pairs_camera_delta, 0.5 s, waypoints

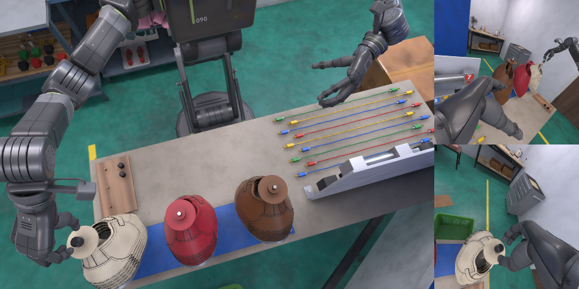R -304 194 545, 2 38 92, -26 89 -37, 30, tips 15 24 125, 24 69 126, 7 69 126, -10 41 65, -22 40 59. L 282 -172 729, -83 24 50, 1 -90 44, 96, tips 16 12 123, 21 -102 125, 3 -106 126, -13 -107 122, -27 -102 104. Base. Camera 993, -2 -38 -92

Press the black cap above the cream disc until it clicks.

R: position x=-3 y=-13 z=+17 thumb thumb_x=+0 thumb_y=+0 thumb_z=+0 index index_x=+0 index_y=+0 index_z=+0 middle middle_x=+0 middle_y=+0 middle_z=+0 ring ring_x=+0 ring_y=-1 ring_z=+1 little little_x=+1 little_y=-1 little_z=+1 | L: position x=-1 y=-1 z=+0 rotation rx=+0.0 ry=+0.1 rz=+0.0 thumb thumb_x=+0 thumb_y=-1 thumb_z=+0 index index_x=+0 index_y=-3 index_z=-1 middle middle_x=+0 middle_y=+0 middle_z=+0 ring ring_x=+0 ring_y=+1 ring_z=+0 little little_x=-1 little_y=-3 little_z=-2 | base forward=+0 left=+0 turn_left=+0.0
